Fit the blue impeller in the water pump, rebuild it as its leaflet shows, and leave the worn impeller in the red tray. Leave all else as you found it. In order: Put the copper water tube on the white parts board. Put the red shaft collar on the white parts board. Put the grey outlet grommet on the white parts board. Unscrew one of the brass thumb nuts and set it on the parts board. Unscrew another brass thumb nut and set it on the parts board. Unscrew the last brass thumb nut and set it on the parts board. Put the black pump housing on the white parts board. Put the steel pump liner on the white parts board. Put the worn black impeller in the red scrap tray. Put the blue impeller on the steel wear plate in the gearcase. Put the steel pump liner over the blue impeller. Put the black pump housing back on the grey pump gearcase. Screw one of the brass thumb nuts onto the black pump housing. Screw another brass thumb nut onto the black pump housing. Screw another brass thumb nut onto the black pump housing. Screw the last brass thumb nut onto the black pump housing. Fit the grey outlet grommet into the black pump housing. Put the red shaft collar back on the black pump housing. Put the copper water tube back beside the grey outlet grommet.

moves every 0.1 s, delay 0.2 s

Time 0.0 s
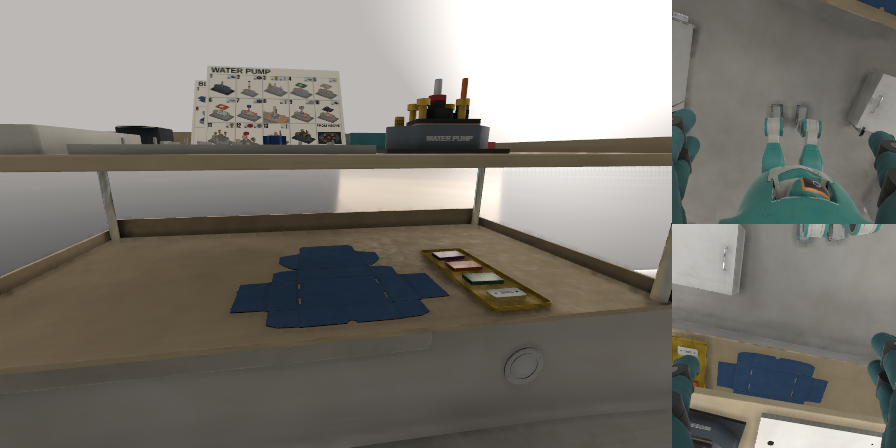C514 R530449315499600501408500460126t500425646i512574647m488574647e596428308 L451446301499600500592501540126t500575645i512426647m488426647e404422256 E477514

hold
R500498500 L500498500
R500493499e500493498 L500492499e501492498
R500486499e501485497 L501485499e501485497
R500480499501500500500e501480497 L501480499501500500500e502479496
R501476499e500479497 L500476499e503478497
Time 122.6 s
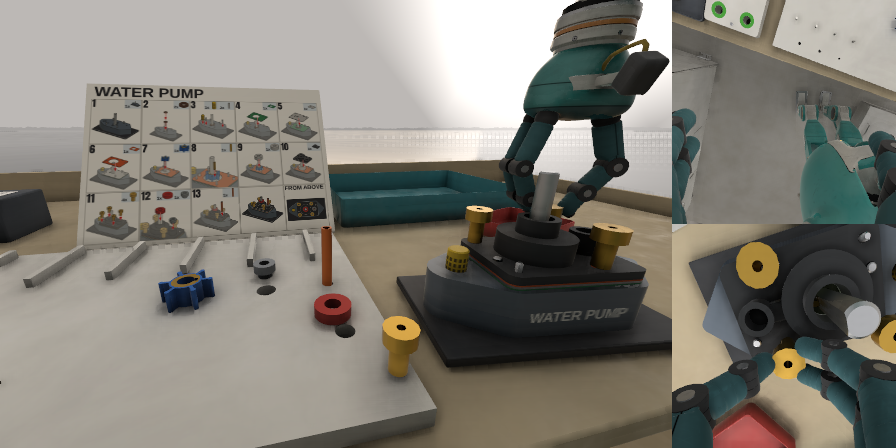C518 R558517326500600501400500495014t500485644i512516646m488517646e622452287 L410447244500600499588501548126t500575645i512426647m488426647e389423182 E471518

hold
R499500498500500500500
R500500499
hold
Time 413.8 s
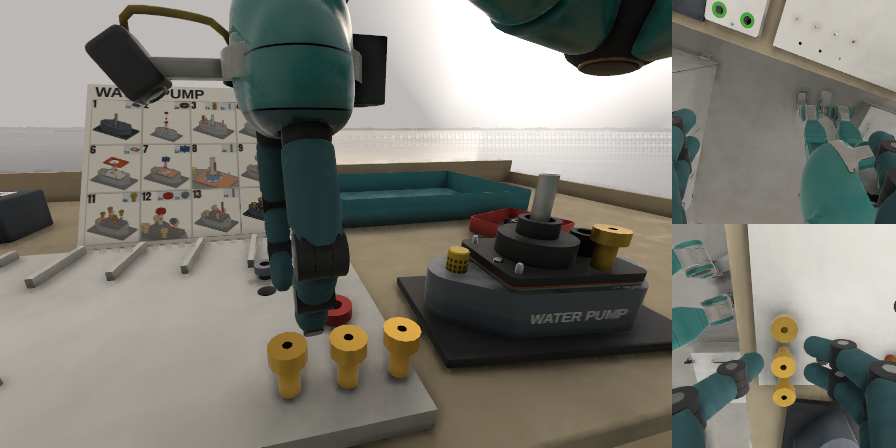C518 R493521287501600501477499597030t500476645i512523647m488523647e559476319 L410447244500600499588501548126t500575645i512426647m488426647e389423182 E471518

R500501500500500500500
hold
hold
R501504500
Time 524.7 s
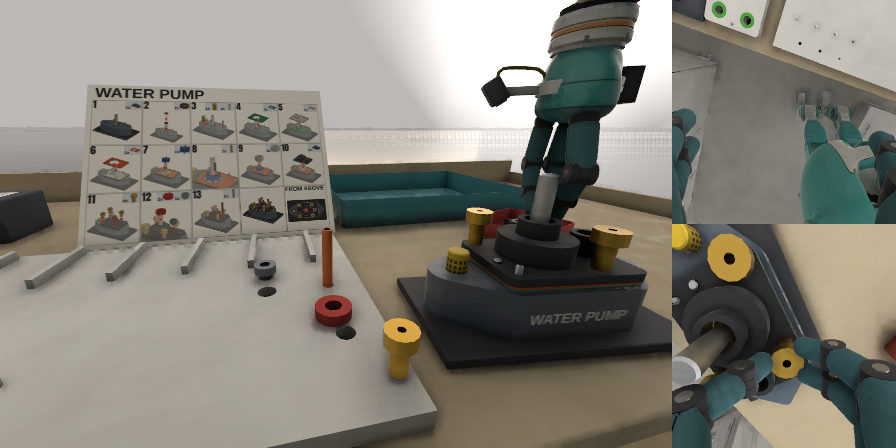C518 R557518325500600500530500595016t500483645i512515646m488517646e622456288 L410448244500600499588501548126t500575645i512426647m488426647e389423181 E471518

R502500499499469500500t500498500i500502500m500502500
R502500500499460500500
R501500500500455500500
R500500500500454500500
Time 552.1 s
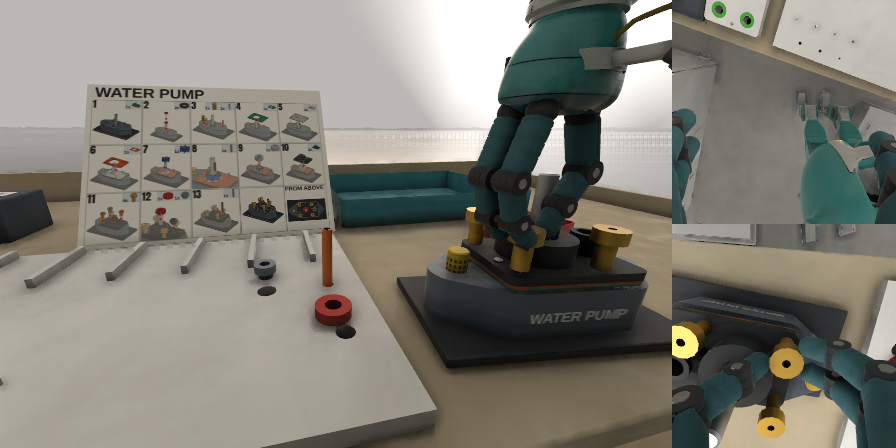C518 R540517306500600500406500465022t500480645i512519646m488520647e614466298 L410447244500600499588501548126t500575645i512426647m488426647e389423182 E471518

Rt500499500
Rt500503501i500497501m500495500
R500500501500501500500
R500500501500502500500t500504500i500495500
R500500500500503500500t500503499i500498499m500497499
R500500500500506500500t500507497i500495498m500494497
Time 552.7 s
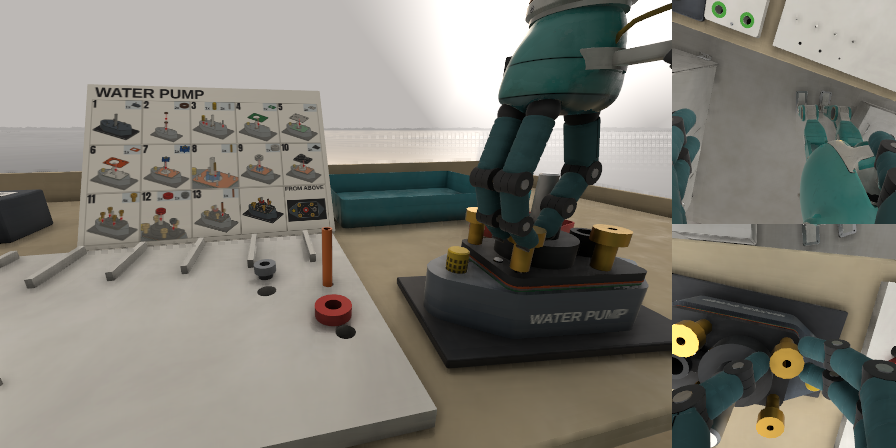C518 R540517307500600500406500465019t500482646i512518647m488518647e614466298 L410447244500600499588501548126t500575645i512426647m488426647e389423182 E471518

R500500500500516500500t500508496i500495497m500493496
R500499499500529500500
R500499499500542500500t500508496i500494497m500493497
R500499499501553500500t500509497m500492498
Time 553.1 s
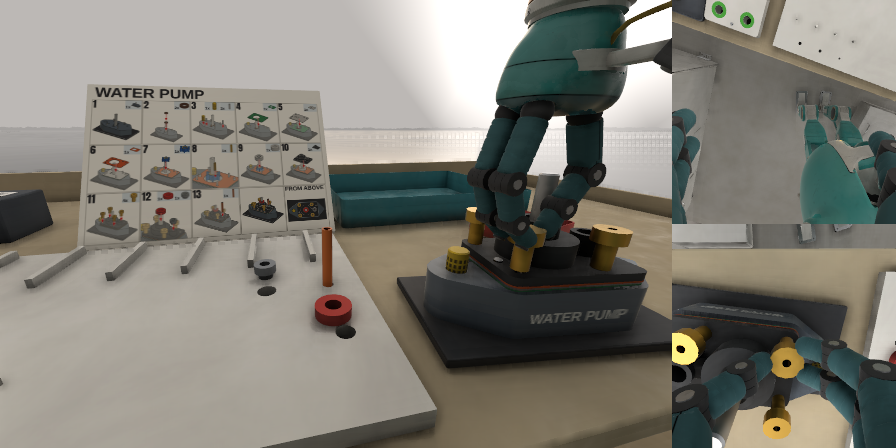C518 R540517306500600500403500478016t500483645i512516646m488516646e614466298 L410447244500600499588501548126t500575645i512426647m488426647e389423182 E471518

R500499499501557500500t500510497i500492498m500491498
R499499499500559500500t500511496
R499499499500559500500t500513495i500490497m500489496
R499499499500559500500t500514494i500489496m500488496
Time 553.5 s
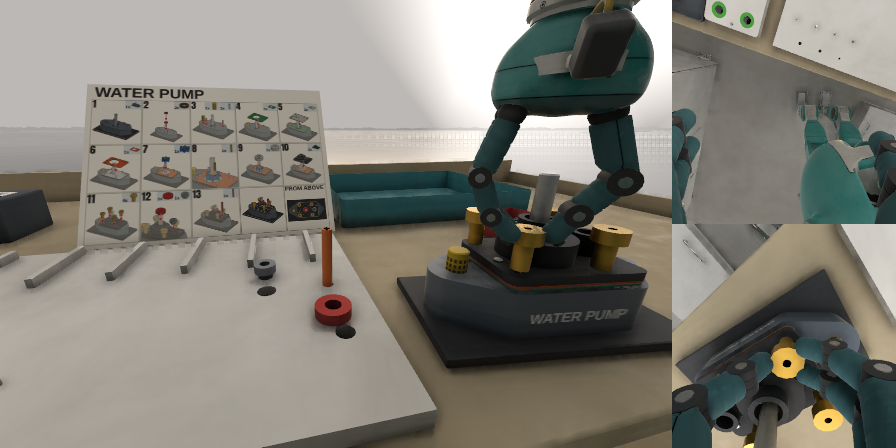C518 R540517306500600500419500559015t500484645i512516646m488516646e614464298 L410447244500600499588501548126t500575645i512426647m488426647e389423181 E471518

R499499499500558500500m500488495
R499499500500554499500t500516493i500488496m500487495
R499499500500534499500
hold
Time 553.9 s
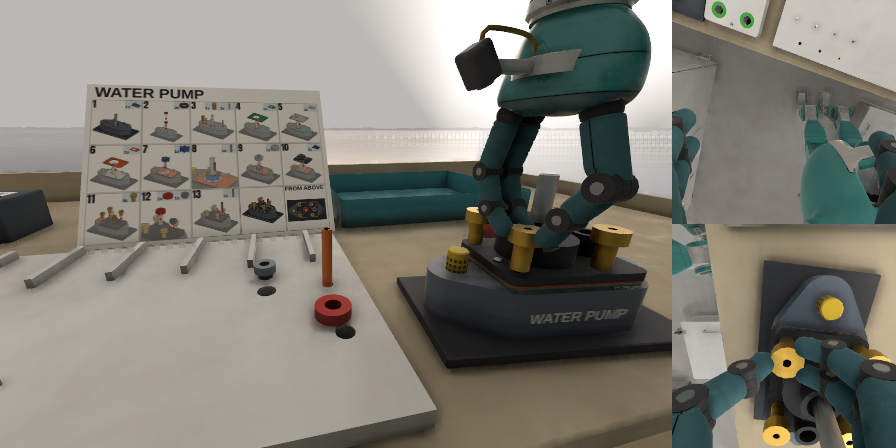C518 R539517306500600500484500599015t500484645i512516646m488516646e614464298 L410447244500600499588501548126t500575645i512426647m488426647e389423181 E471518

hold
hold
Rt500515494i500489496m500488496
hold
R500498500
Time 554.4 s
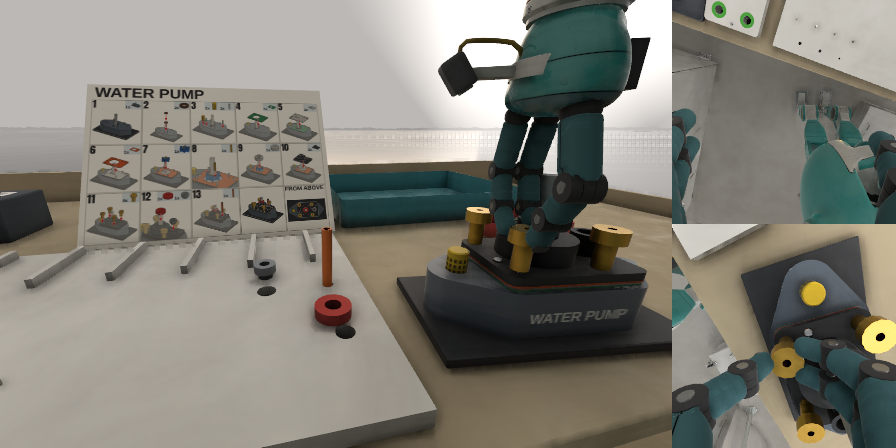C518 R539517306500600500514500599015t500484645i512516646m488515647e614464299 L410447244500600499588501548126t500575645i512426647m488426647e389423182 E471518

Rt500514494i500490496
Rt500513495m500489496
Rt500512495i500491497
Rm500490496
Rt500509497i500493498m500493498
Rt500503499i500498499m500497499
R500499500500496500500t500499500i500501500m500501500
R500499500500483500500t500498500i500502500m500502500
R500499500500469501500t500497500i500503500m500503500
R501500500500456501500
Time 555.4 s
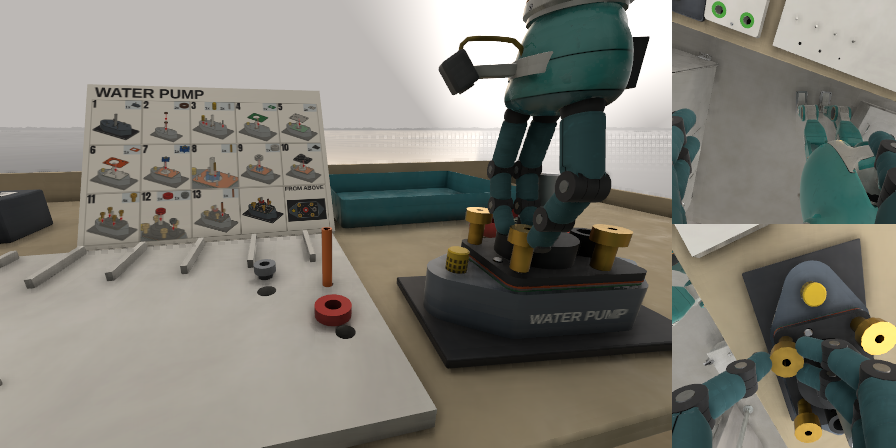C518 R539517306500600500502500600019t500481646i512518647m488517647e614464299 L410447244500600499588501548126t500575645i512426647m488426647e389423181 E471518

R501500500500446500500
R501500500500442500500m500502500e499501500
R501500501499442500500
R501500501499441500500t500499500
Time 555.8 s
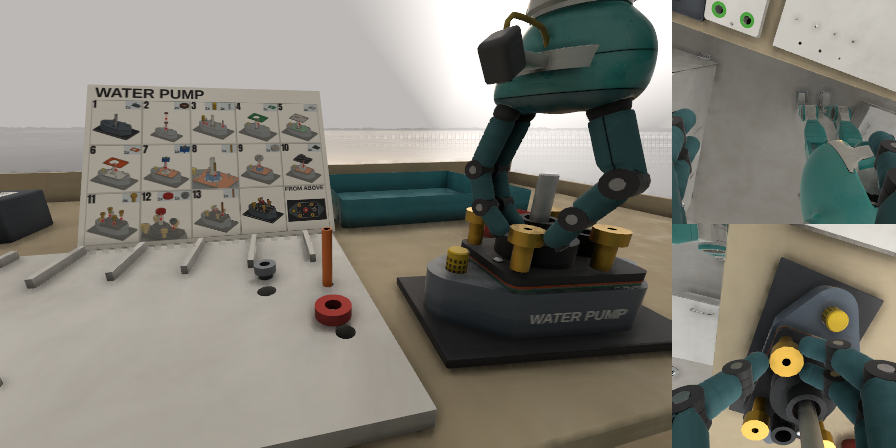C518 R539517306500600500441500581023t500479646i512520647m488519647e614464298 L410447244500600499588501548126t500575645i512426647m488426647e389423182 E471518

R500500501500442500500
R500500501500442500500
R500500501500446500500i500501500
R500500500500466500500
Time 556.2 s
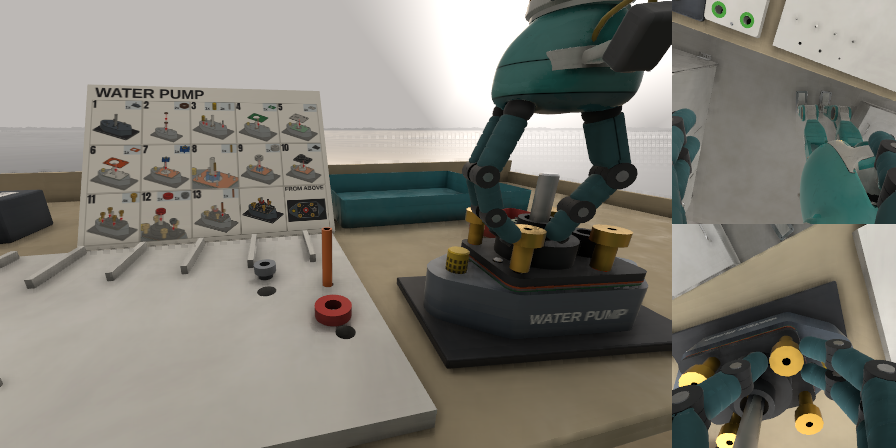C518 R540517306500600500400500494025t500479646i512520647m488521647e614466298 L410447244500600499588501548126t500575645i512426647m488426647e389423182 E471518

hold
R500500500
hold
hold
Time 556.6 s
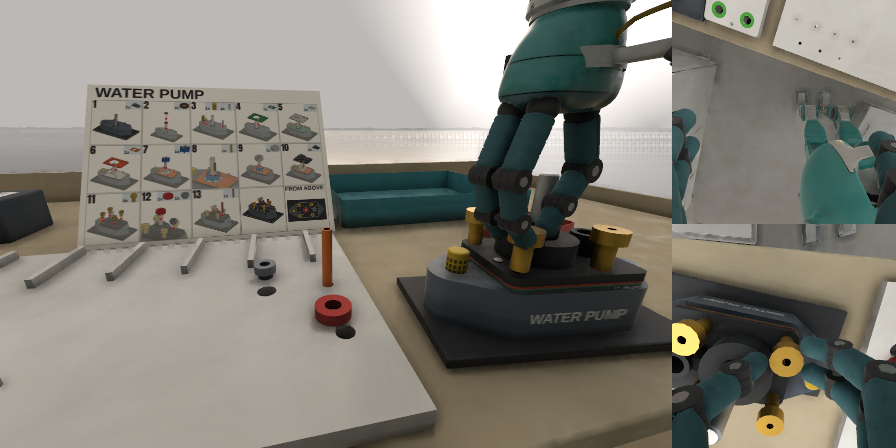C518 R540517306500600500406500465025t500479646i512521647m488521647e614467298 L410447244500600499588501548126t500575645i512426647m488426647e389423182 E471518

hold
R500501500
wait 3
Rt500505500i500495500m500494500
R500500500499501500500
R500500500499503500500t500501500i500499500m500498500
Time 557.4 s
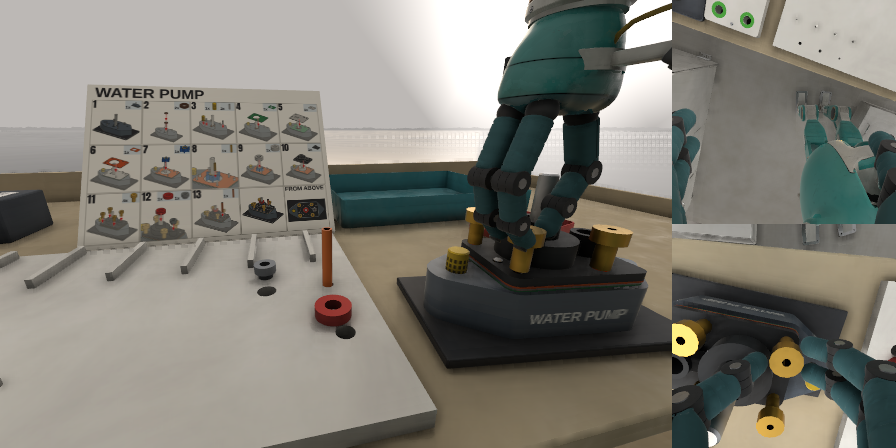C518 R540517306500600500406500465025t500479646i512521647m488521647e614467298 L410447244500600499588501548126t500575645i512426647m488426647e389423182 E471518

R500500500500506500500t500505498i500496499m500496498
R501500500501516500500t500512495i500492497m500491496
R501500499500529500500t500517493i500487495m500487495
R500500499500543500500t500516493
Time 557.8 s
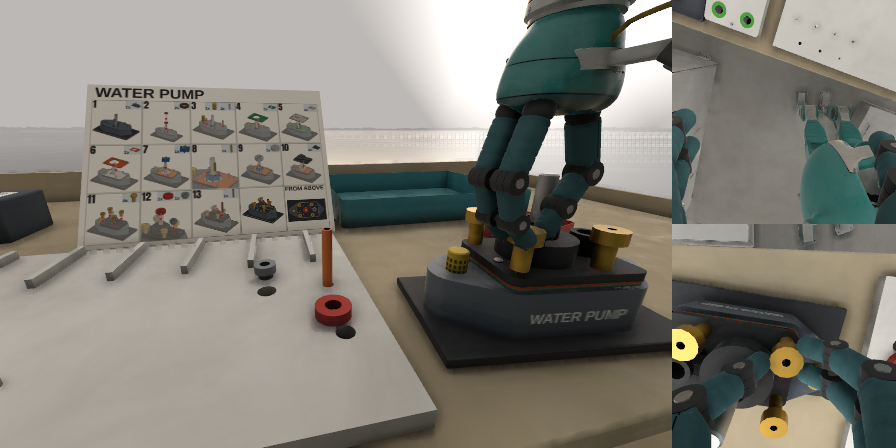C518 R540517306500600500403500478018t500482645i512517647m488517647e614466298 L410447244500600499588501548126t500575645i512426647m488426647e389423182 E471518

R500500499500553499500t500516493i500487495m500486495
R500499499500557499500e499494500
R499499499501558500500
R499500499501558500500
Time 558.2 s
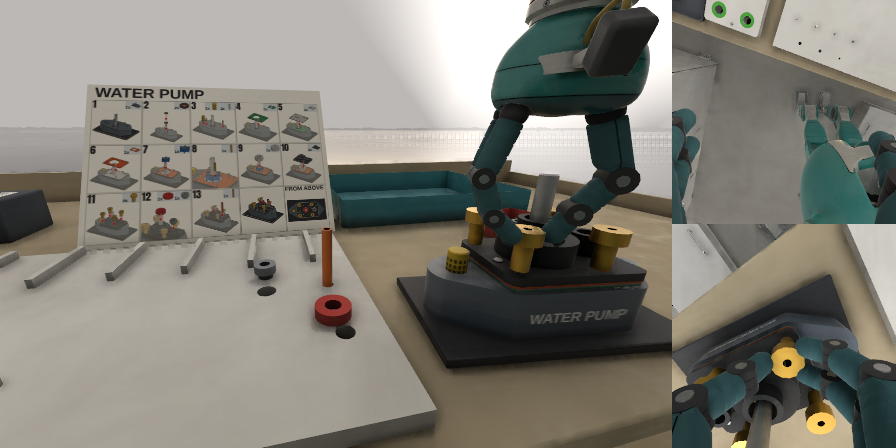C518 R540517306500600499413500550016t500483645i512517646m488516646e614465298 L410447244500600499588501548126t500575645i512426647m488426647e389423182 E471518

R499499499500558500500
R499499500500558500500
R499500500500555499500
R500499500500534499500
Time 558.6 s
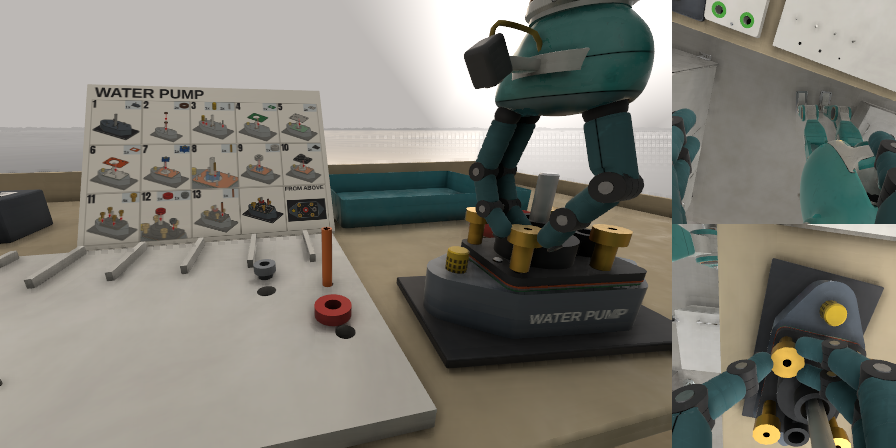C518 R539517306500600500473500596016t500483645i512517646m488516646e614464298 L410447244500600499588501548126t500575645i512426647m488426647e389423182 E471518

R500499500500512500500
hold
hold
R500500500500499500500t500512496i500490497m500490497
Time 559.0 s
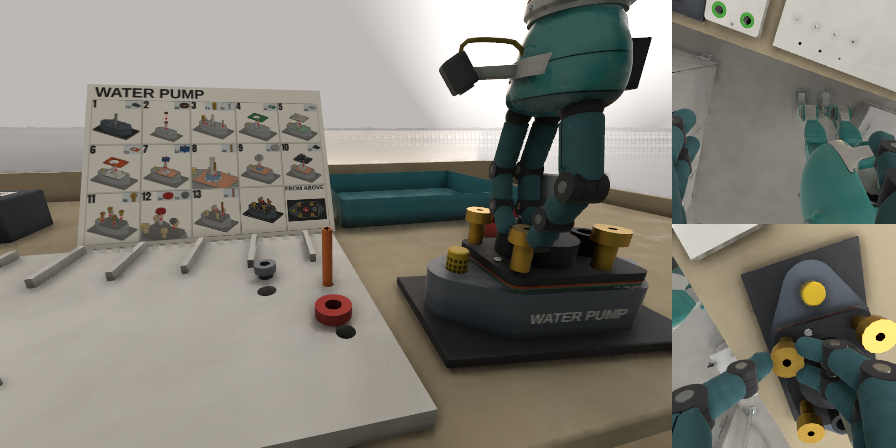C518 R539517306500600500514500599016t500483645i512517646m488516646e614463298 L410447244500600499588501548126t500575645i512426647m488426647e389423182 E471518

R500500500500496500500t500504499i500497499m500497499
R500499500500483500500t500499500i500501500m500501500
R501500500500468500500t500498500i500502500m500502500
R501500500500455500500t500498500i500502500m500503500
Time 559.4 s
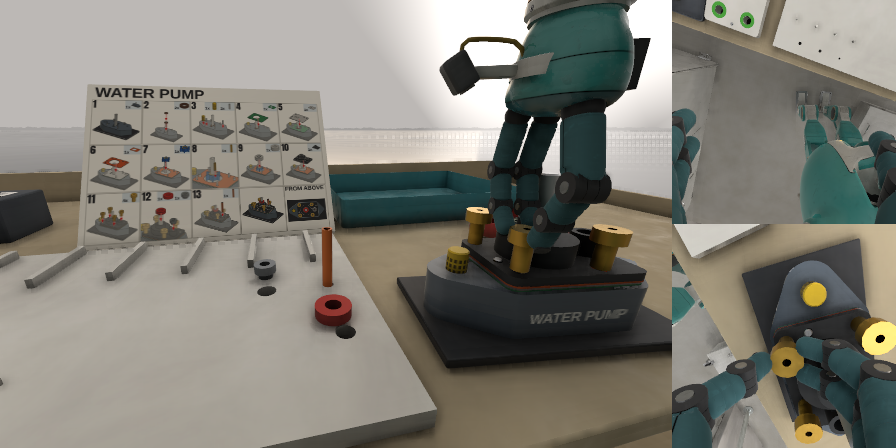C518 R539517306500600500508500600018t500482645i512518646m488516647e614464298 L410447244500600499588501548126t500575645i512426647m488426647e389423182 E471518

R501500500499446500500m500502500
R501500500499443500500
R501500501500442501500
R500500501500442501500m500501500
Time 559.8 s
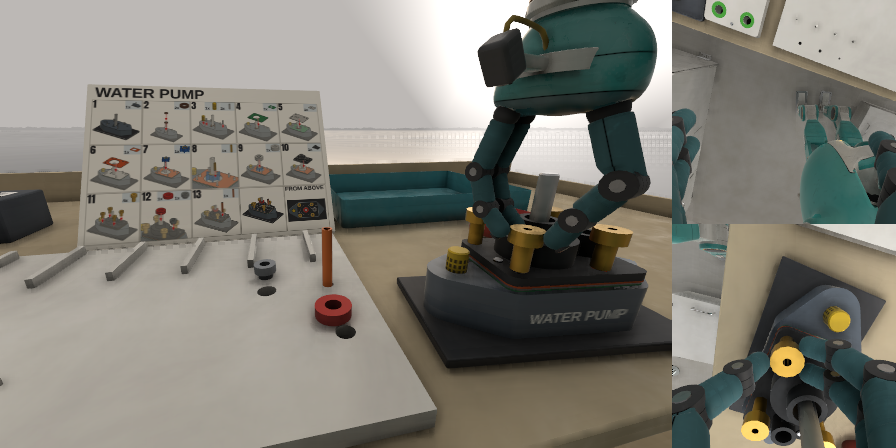C518 R540517306500600500432500574022t500480645i512520647m488519647e614465298 L410447244500600499588501548126t500575645i512426647m488426647e389423182 E471518

R500500501499442500500e499500501
R500500501499441500500t500499500
R500500501500445500500
R500500500500466500500t500499500
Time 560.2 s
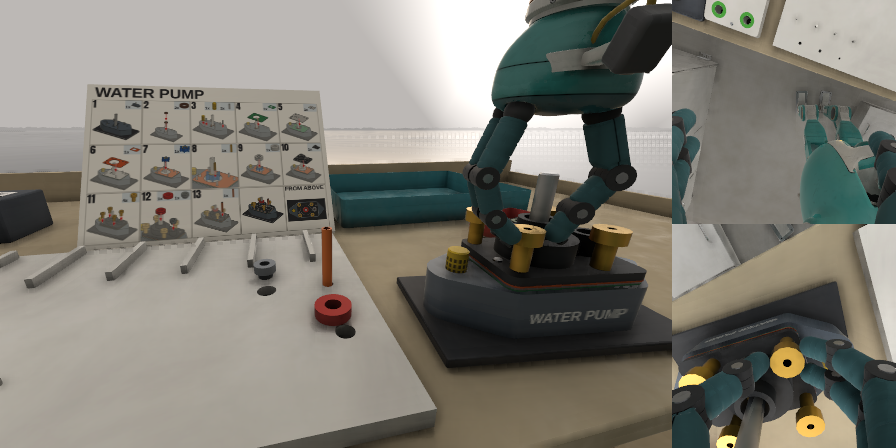C518 R540517306500600500400500505023t500480646i512520647m488520647e614465298 L410447244500600499588501548126t500575645i512426647m488426647e389423182 E471518

hold
hold
R500500500500500500500
hold
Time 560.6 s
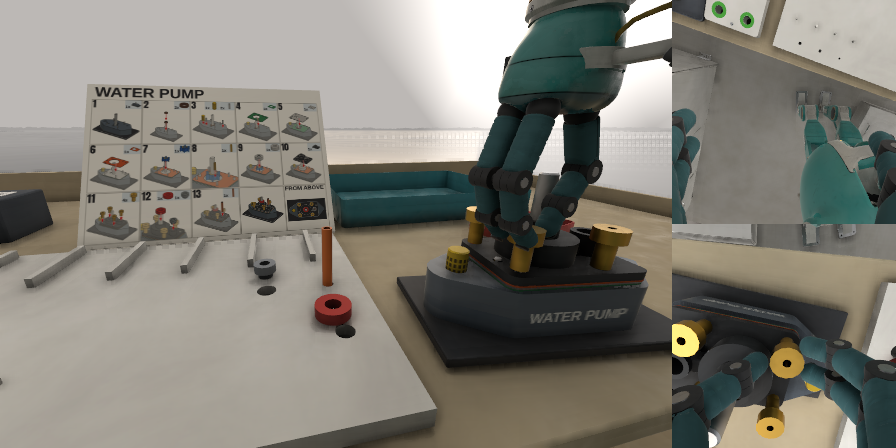C518 R540517306500600500407500464024t500479646i512520647m488520647e614466298 L410447244500600499588501548126t500575645i512426647m488426647e389423182 E471518

Rt500504500i500496500m500495500
R500500500500501500500t500503499i500498499m500497499
R500500500500502500500t500508497i500494498m500493498
R500500500500503500500t500512495i500491497m500490496
R500500500500506500500t500507498i500495499m500493498
R500500500500516500500t500508497i500495498m500493497
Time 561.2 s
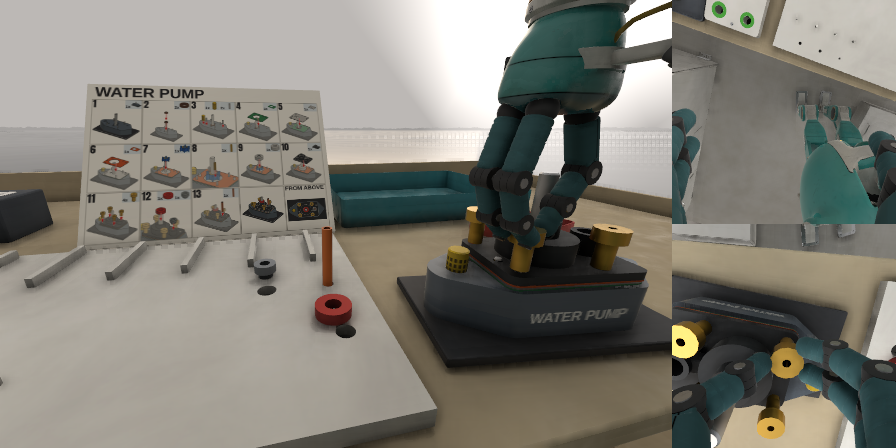C518 R540517306500600500406500467016t500483644i512516646m488517646e614466298 L410447244500600499588501548126t500575645i512426647m488426647e389423182 E471518

R500500500501529500500t500509497i500494498m500492498
R500500499501543500500t500510497i500493498
R500499499500553500500
R500500499500557500500t500510496i500492498m500491497
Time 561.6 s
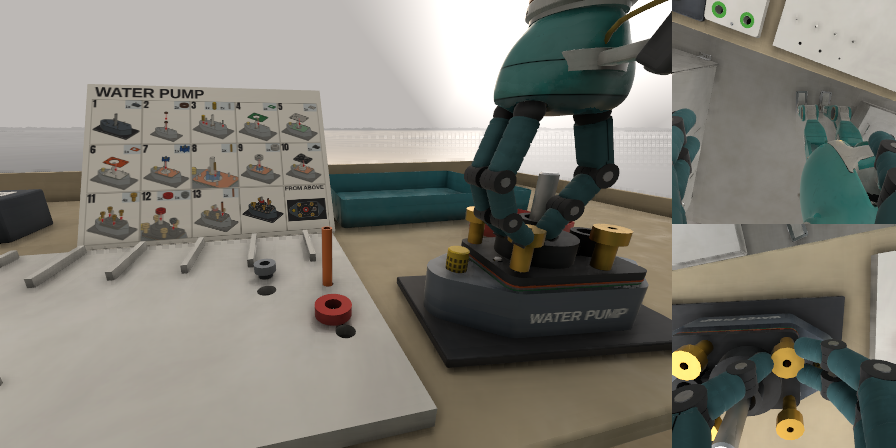C518 R540517306500600500400500509015t500484645i512516645m488517646e614465298 L410447244500600499588501548126t500575645i512426647m488426647e389423182 E471518

R499500499500558500500t500512495i500491497m500489496
R499500500500558500500t500514494i500490496m500488496
R499500500500559499500i500489496
R499500500500559499500
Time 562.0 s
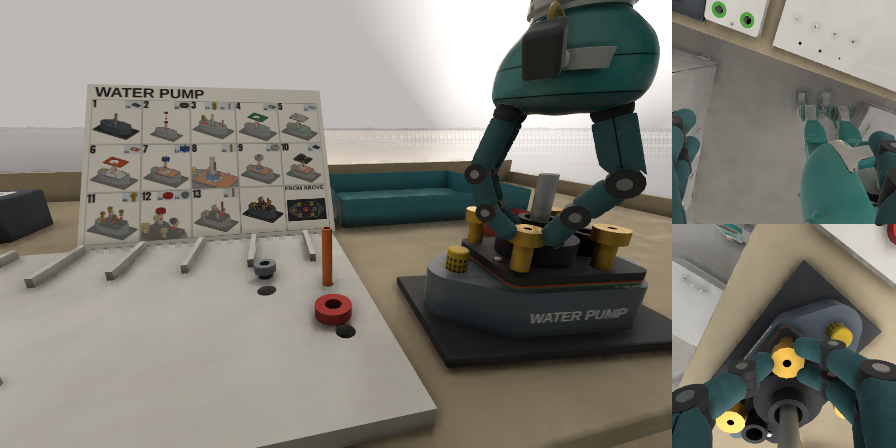C518 R540517306500600500434500575015t500484645i512515646m488516646e614464298 L410447244500600499588501548126t500575645i512426647m488426647e389423182 E471518

R500500500501554500500
R500500500501534500500
R500500500500512500500t500512495i500492497m500491497
Rt500514494i500490496m500489496
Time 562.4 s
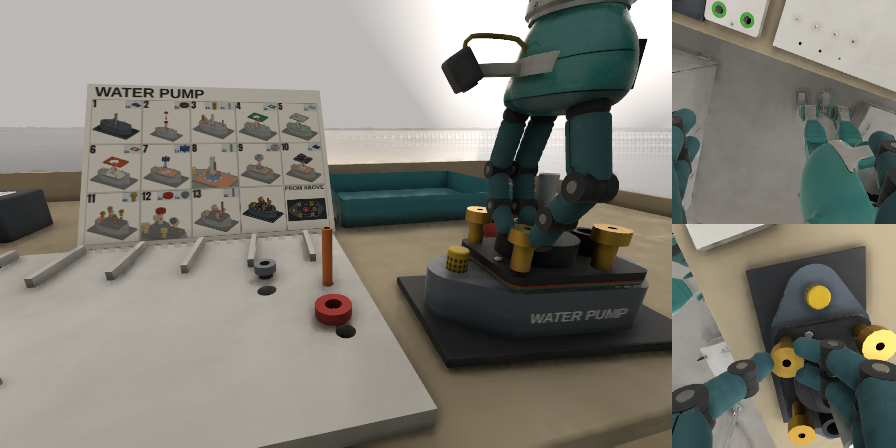C518 R539517306500600500510500600015t500484645i512515646m488516646e614463298 L410447244500600499588501548126t500575645i512426647m488426647e389423182 E471518

Rt500510496i500493498m500493497
Rt500507497i500495498m500494498
R500500500500499500500t500502499i500498499m500498499
R501500500500496500500t500499500i500501500m500501500
R501500500500483500500t500498500i500502500m500502500
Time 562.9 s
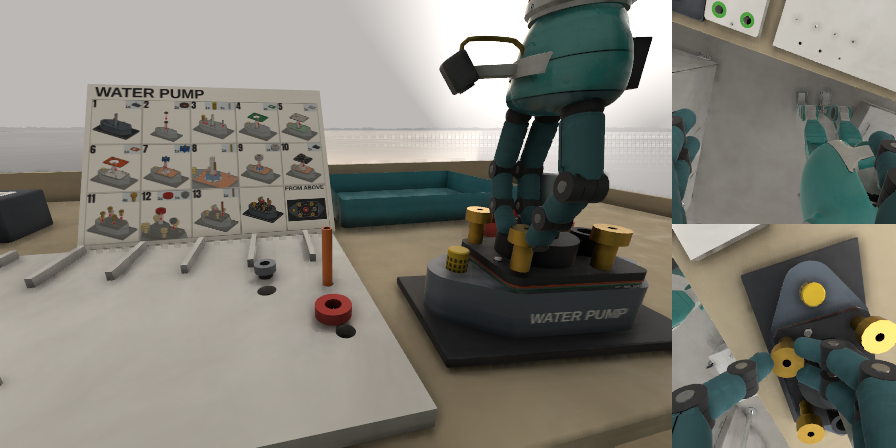C518 R539517306500600500514500599016t500483645i512516646m488516646e614463298 L410447244500600499588501548126t500575645i512426647m488426647e389423182 E471518

R501500500500469500500t500498500i500502500m500503500
R501500500499455500500m500502500
R501500500499446500500i500501500
R500500500500443500500
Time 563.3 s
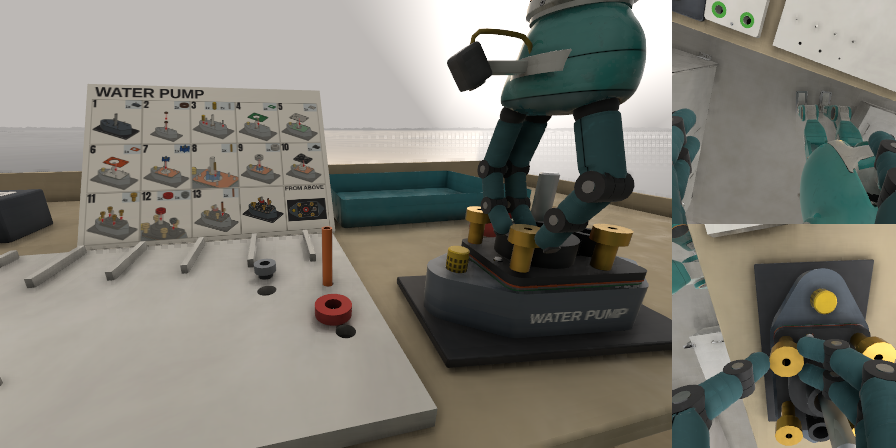C518 R540517306500600500480500598021t500480645i512518646m488519646e614464298 L410447244500600499588501548126t500575645i512426647m488426647e389423182 E471518

R500500500500442500500
R501500501500441500500e501499499
R501500502499441501500
R500500501499441501500t500499500
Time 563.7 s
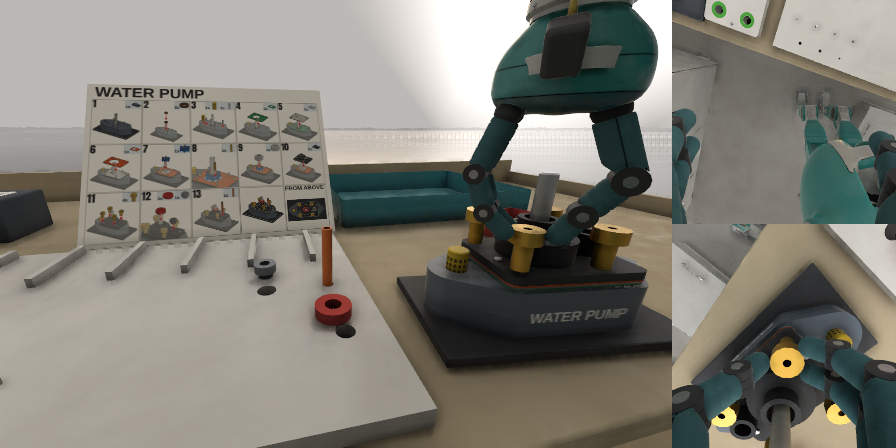C518 R540517306500600500412500548022t500480645i512519646m488519646e614465298 L410447244500600499588501548126t500575645i512426647m488426647e389423182 E471518

R500501500500446500500
R500500501500466500500
Rm500501500
hold
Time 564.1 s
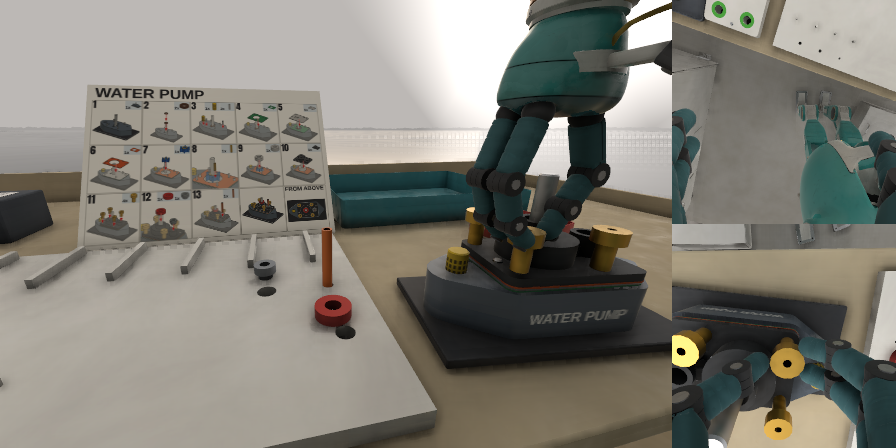C518 R540517306500600500405500468023t500480645i512519646m488520646e614466298 L410448244500600499588501548126t500575645i512426647m488426647e389423181 E471518

hold
R500500500501501500500t500504500i500496500m500495500
R500500500501502500500m500495500
R500500500500503500500t500501500i500501500m500498500
R500500500500505500500t500503499i500497499m500498499
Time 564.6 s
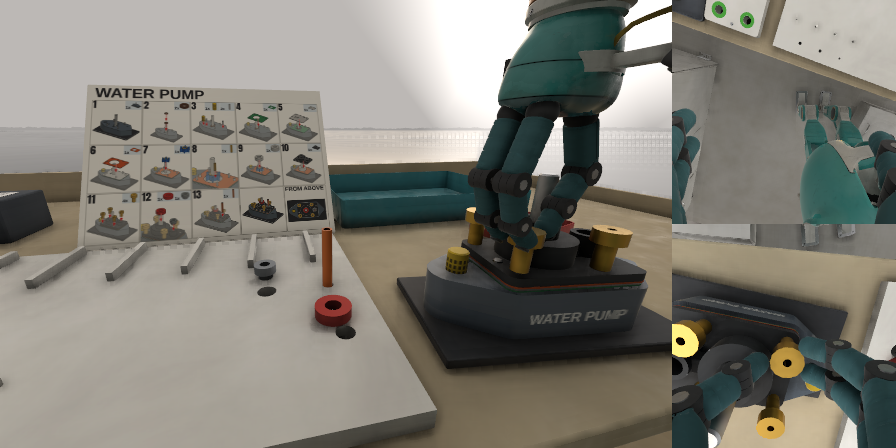C518 R540517307500600500406500465022t500480645i512519646m488519647e614466298 L410447244500600499588501548126t500575645i512426647m488426647e389423181 E471518

R500500500500516500500t500508497i500494498m500495498
R500500499500529500500
R500500499500543500500t500509497i500493498m500493498
R500500499500553500500t500509496i500492497m500493497
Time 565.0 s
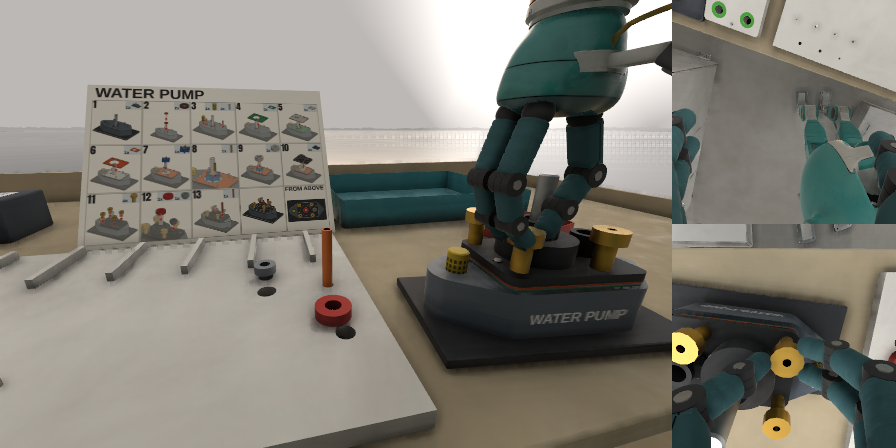C518 R540517306500600500401500483018t500483645i512518646m488517646e614466298 L410447244500600499588501548126t500575645i512426647m488426647e389423181 E471518

R499500499500557500500t500510496m500492497
R499500499500558499500t500511495i500491497m500491497
R499499499501559499500t500513494i500490496m500491496
R499499499501559500500t500514494i500489496m500490496
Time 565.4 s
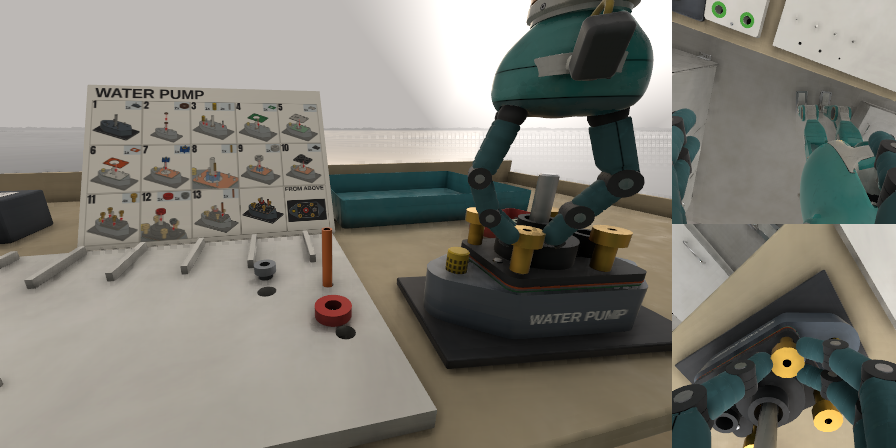C518 R540518306500600500413500550017t500483645i512517646m488516646e614465298 L410447244500600499588501548126t500575645i512426647m488426647e389423181 E471518

R499499500500558500500t500515494i500488496m500488496
R499499500500554500500m500489496
R499499500500534500500
R500499500500512500500
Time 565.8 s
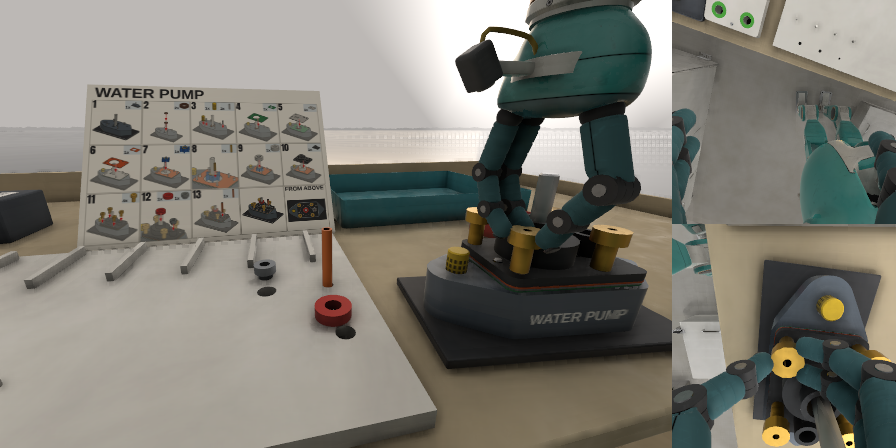C518 R539518306500600500494500600016t500483644i512517646m488516646e614464298 L410447244500600499588501548126t500575645i512426647m488426647e389423181 E471518

Rt500509497i500491498m500493498
hold
hold
R500500500t500510496
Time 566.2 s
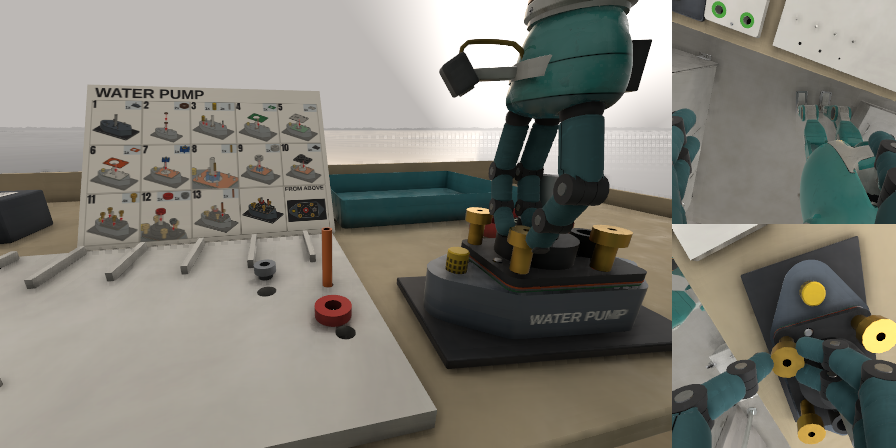C518 R539517306500600500515500599017t500483645i512517646m488516646e614464298 L410447244500600499588501548126t500575645i512426647m488426647e389423181 E471518

R500500500500499500500t500505498i500496499m500496499
R500500500500498500500t500501500i500501500m500501500
R500500500500490500500t500499500i500502500m500502500
R500500500500476500500t500498500i500502500m500502500
R501500500500462500500
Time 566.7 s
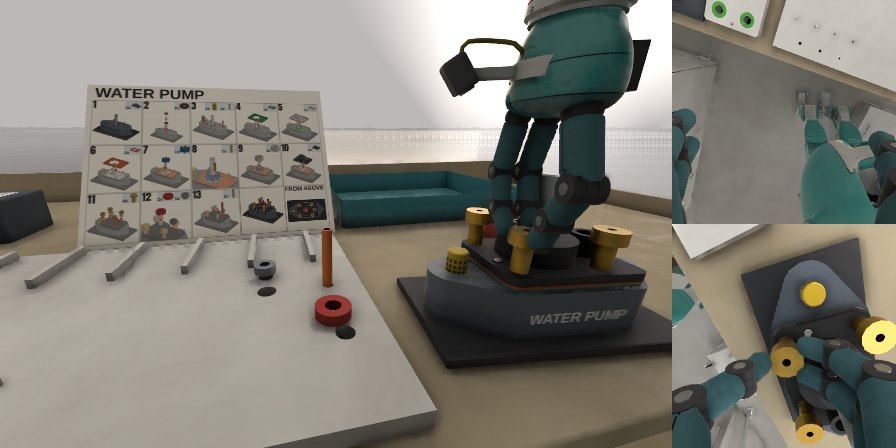C518 R539517306500600500508500600019t500482645i512519647m488517646e614464298 L410447244500600499588501548126t500575645i512426647m488426647e389423181 E471518

R501500500500450500500m500501500
R501500500500444500500e501499499
R501500500499442500500
R501500501499442500500
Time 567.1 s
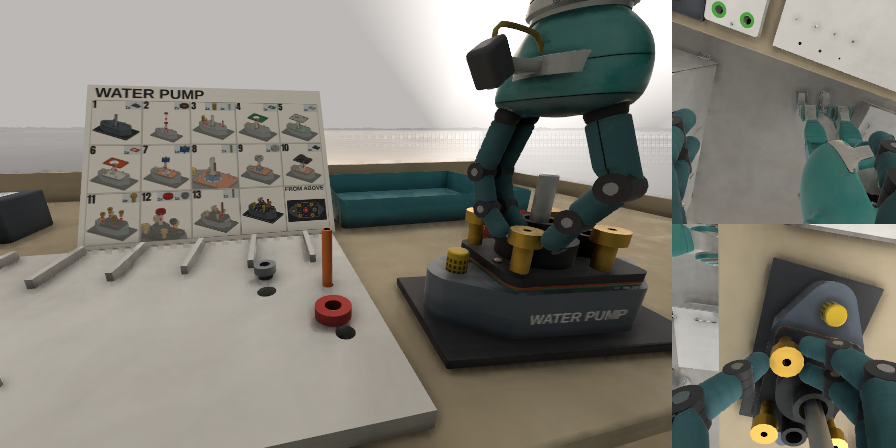C518 R540517306500600500441500581022t500480645i512520647m488519646e614464298 L410447244500600499588501548126t500575645i512426647m488426647e389423181 E471518

R500501501500441500500m500501500
R500500501500442500500
R500500501500442500500t500499500
R500500501499455500500i500501500
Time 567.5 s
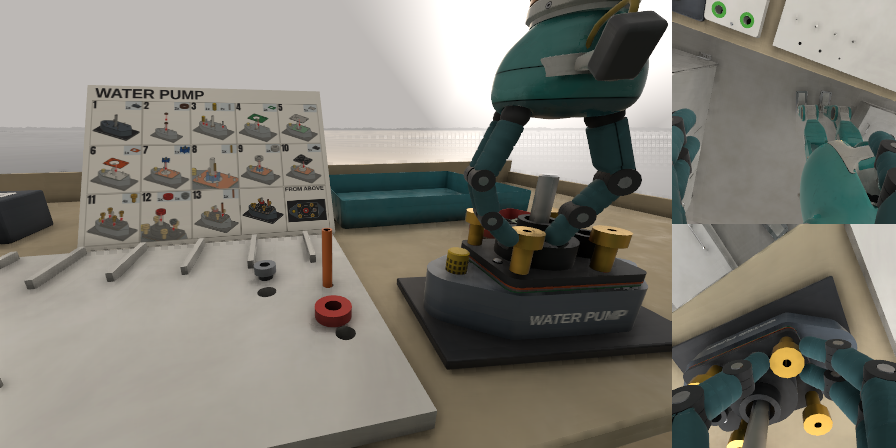C518 R540518306500600500400500505022t500480645i512520647m488520646e614466298 L410448244500600499588501548126t500575645i512426647m488426647e389423181 E471518

R500500500500479500500t500499500
hold
Rt500499500
hold
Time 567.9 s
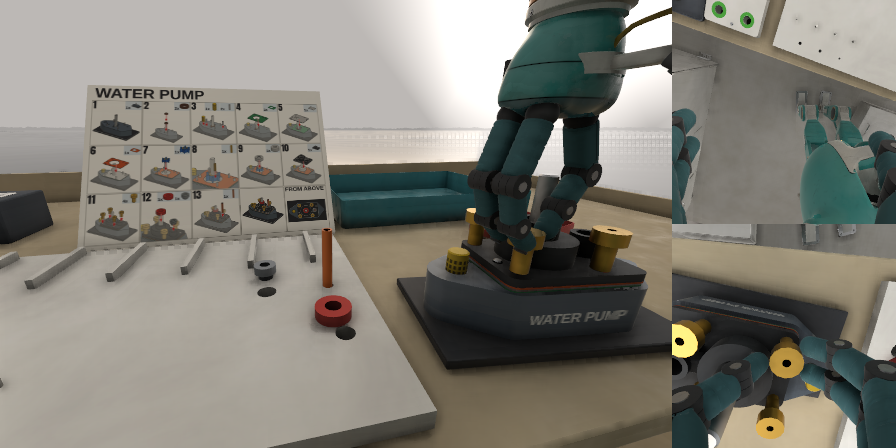C518 R540518306500600501407500464024t500479645i512520647m488520646e614467298 L410448244500600499588501548126t500575645i512426647m488426647e389423181 E471518

Rt500504500i500495500m500495500
R500500500499502500500
R500500500499503500500t500504500i500495500m500499500
R500500500500503500500t500502499i500498499m500498499
R500500500500510500500t500507497i500495497m500493497
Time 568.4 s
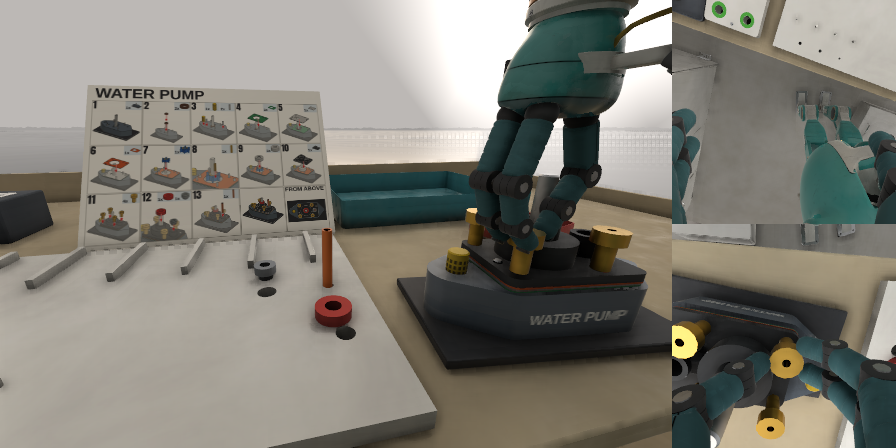C518 R540518306500600500406500466019t500481645i512517647m488518647e614467298 L410448244500600499588501548126t500575645i512426647m488426647e389423181 E471518

R500500500500522500500t500510496i500492497m500490497
R500500500500536500500i500493497m500491497
R500499499501549499500t500510496m500491497
R500499499501556499500i500493497
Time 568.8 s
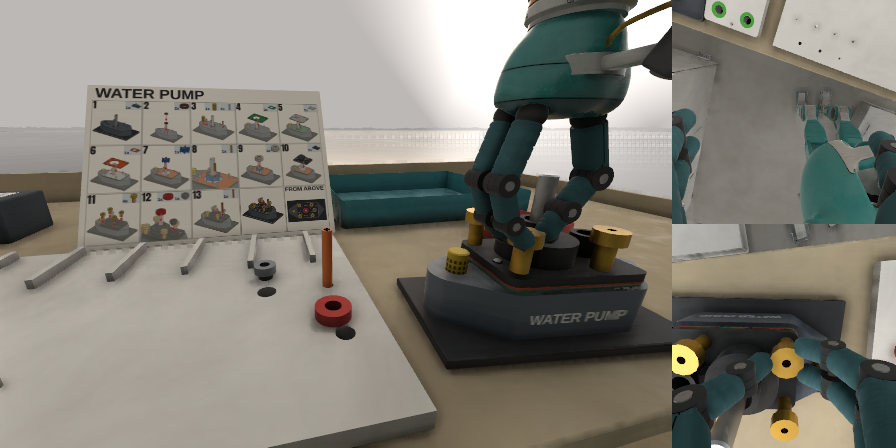C518 R540518306500600500400500499016t500483645i512515646m488516646e614466298 L410448244500600499588501548126t500575645i512426647m488426647e389423181 E471518

R500499499500558500500t500511496i500492497m500491497
R500499499500558500500t500512495i500491497m500489496
R499500499500558500500t500514495i500489497m500488496
R499500499501558500500t500514494i500489496m500487495
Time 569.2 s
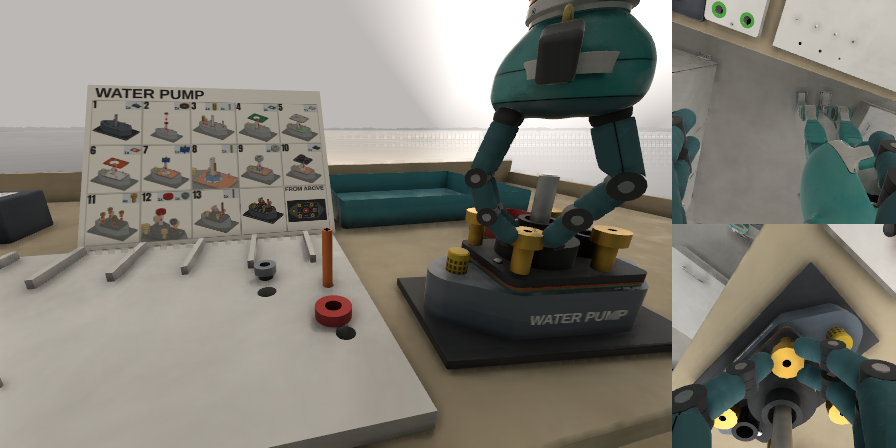C518 R540518306500600500434500576015t500484644i512515646m488516646e614465298 L410448244500600499588501548126t500575645i512426647m488426647e389423181 E471518

R499499500501558499500
R500499500500546499500e500494500
R500499500500521500500
Rt500512495i500491497m500490497
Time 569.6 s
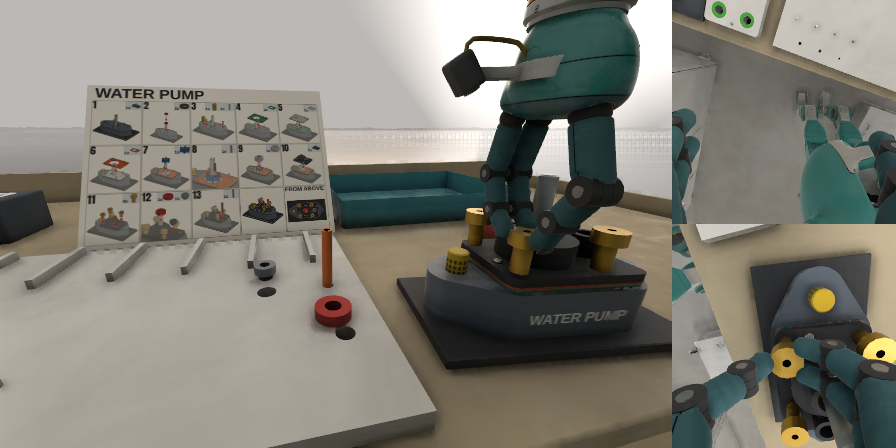C518 R539518306500600500504500600015t500484645i512515646m488516646e614465298 L410448244500600499588501548126t500575645i512426647m488426647e389423181 E471518

Rt500510496i500492497m500491497
R500500500500500500500t500509496i500493497m500492497
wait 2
Rt500505498i500496499m500496499
R500499499500496500500t500501500i500500501m500500501
R501499499500483500500t500499500i500502500m500502500
